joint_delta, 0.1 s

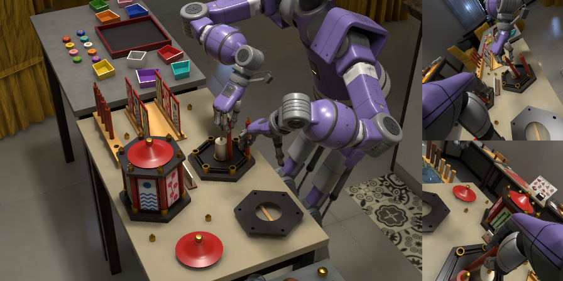R joints 107 14 -94 121 44 -88 88, 399 96 123, 0 0 -100, 94 35 0, 8, tips 16 35 124, 24 59 125, 6 57 125, -10 40 63. L joints 50 67 2 100 103 -99 -48, 415 364 223, 1 0 -100, -36 93 0, 96, tips 15 12 123, 21 -106 124, 4 -106 125, -13 -107 122. Torso joints 446. Base. Camera 1036 1502 1270, -30 -73 -61, -92 39 -2

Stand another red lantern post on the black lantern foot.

R518484527491530483492492t501508498i499496498m500495498r500500498 L500500500499500500499500 B500500500
